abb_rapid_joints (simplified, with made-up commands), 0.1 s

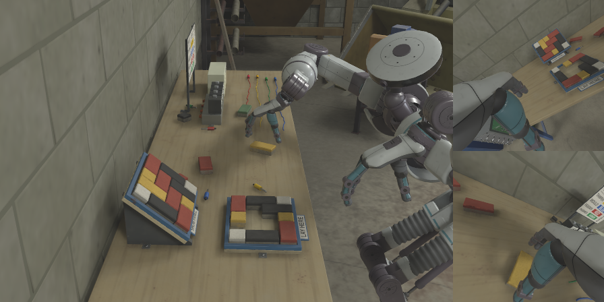R joints 143 60 -97 137 65 -99 103, 612 -226 73, 0 0 -100, 87 -49 0, 114, tips 21 -10 153, 30 125 155, 6 125 155. L joints -34 73 118 114 99 -98 9, 414 624 290, 0 0 -100, -100 0 0, 119, tips 21 14 152, 30 -130 154, 6 -130 154. Torso joints 271. Base. Camera 791 1681 914, -1 -90 -43, -100 1 0
T_ROB_R: MoveAbsJ [143.2,60.0,-96.6,136.8,65.2,-98.9,103.2], v10, fine, tool0;
T_ROB_R: g_MoveTo 114.0;
T_ROB_R: Set_thumb [20.8,-9.5,153.1];
T_ROB_R: Set_index [29.8,124.9,154.9];
T_ROB_R: Set_middle [5.9,124.8,154.6];
T_ROB_L: MoveAbsJ [-33.9,72.6,117.8,114.4,99.3,-97.8,8.9], v10, fine, tool0;
T_ROB_L: g_MoveTo 119.0;
T_ROB_L: Set_thumb [21.4,13.5,151.9];
T_ROB_L: Set_index [29.9,-129.6,153.6];
T_ROB_L: Set_middle [5.7,-130.1,154.5];
Set_torso [271.4];
Set_base [0.0,0.0,0.0];

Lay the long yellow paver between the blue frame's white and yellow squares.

T_ROB_R: MoveAbsJ [141.3,59.9,-97.4,136.9,63.0,-98.4,104.3], v80, fine, tool0;
T_ROB_R: g_MoveTo 108.0;
T_ROB_R: Set_thumb [20.8,-5.5,153.1];
T_ROB_R: Set_index [29.8,120.9,154.9];
T_ROB_R: Set_middle [5.9,119.8,154.6];
T_ROB_L: MoveAbsJ [-33.9,72.7,117.8,114.4,99.3,-97.8,8.9], v10, fine, tool0;
